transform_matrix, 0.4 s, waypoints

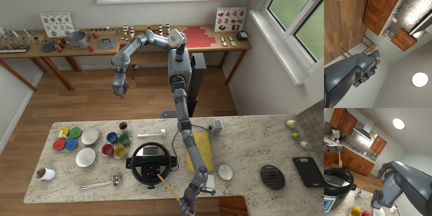R 434 395 546, 0 47 -88, 22 86 46, 21, tips 17 20 108, 26 72 109, 6 44 75, -13 40 66. L 117 996 442, 50 35 79, -41 -71 58, 0, tips 57 -99 77, 25 -46 57, 6 -44 54, -14 -42 50. Base. Camera 198 919 1272, 0 -51 -86, -100 3 -1
right matrix: -0.974 0.225 0.004 0.434 0.201 0.861 0.468 0.395 0.101 0.457 -0.884 0.546; gripper: 0.021; thumb: 0.017 0.020 0.108; index: 0.026 0.072 0.109; middle: 0.006 0.044 0.075; ring: -0.013 0.040 0.066
left matrix: -0.760 -0.414 0.501 0.117 0.616 -0.705 0.352 0.996 0.208 0.576 0.791 0.442; gripper: 0.000; thumb: 0.057 -0.099 0.077; index: 0.025 -0.046 0.057; middle: 0.006 -0.044 0.054; ring: -0.014 -0.042 0.050
base: 0.000 0.000 0.000

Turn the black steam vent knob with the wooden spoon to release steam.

right thumb: 0.017 0.021 0.108
left matrix: -0.760 -0.414 0.501 0.121 0.616 -0.705 0.352 0.991 0.207 0.576 0.791 0.442; index: 0.025 -0.047 0.057; middle: 0.006 -0.046 0.053; ring: -0.014 -0.043 0.046
